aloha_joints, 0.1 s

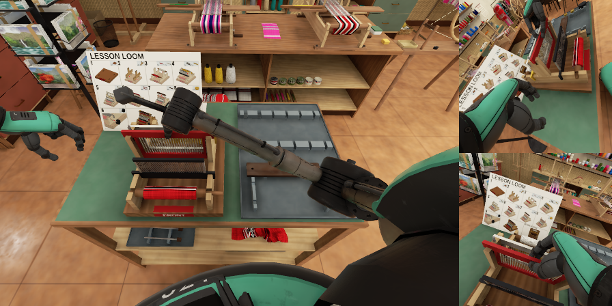R joints 35 19 -48 110 6 -87 82, 502 -9 1023, 18 34 -92, 92 -40 3, 3, tips 15 37 124, 23 55 126, 7 56 125, -10 43 56, -22 41 51. L joints 50 44 -38 73 87 -79 -59, 543 256 1007, 0 0 -100, -32 95 0, 44, tips 15 -17 124, 24 -76 125, 6 -77 125, -10 -40 66, -21 -39 60. Torso joints 376. Base. Head -20 51. Camera 81 -26 1427, 58 -22 -79, -35 -94 1
[0.866, 0.759, -0.663, 1.270, 1.527, -1.379, -1.028, 0.46, 0.015, -0.017, 0.124, 0.024, -0.076, 0.125, 0.006, -0.077, 0.125, -0.010, -0.040, 0.066, -0.021, -0.039, 0.060, 0.606, 0.340, -0.839, 1.921, 0.104, -1.520, 1.434, 0.03, 0.015, 0.037, 0.124, 0.023, 0.055, 0.126, 0.007, 0.056, 0.125, -0.010, 0.043, 0.056, -0.022, 0.041, 0.051, 0.376, 0.000, 0.000, 0.000, -0.354, 0.886]

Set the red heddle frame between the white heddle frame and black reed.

[0.866, 0.760, -0.663, 1.271, 1.527, -1.379, -1.028, 0.47, 0.015, -0.017, 0.124, 0.024, -0.076, 0.125, 0.006, -0.077, 0.125, -0.010, -0.040, 0.066, -0.021, -0.039, 0.060, 0.582, 0.361, -0.889, 1.945, -0.009, -1.474, 1.467, 0.00, 0.018, 0.053, 0.118, 0.022, 0.045, 0.123, 0.006, 0.048, 0.122, -0.010, 0.042, 0.056, -0.021, 0.041, 0.051, 0.376, 0.000, 0.000, 0.000, -0.353, 0.885]
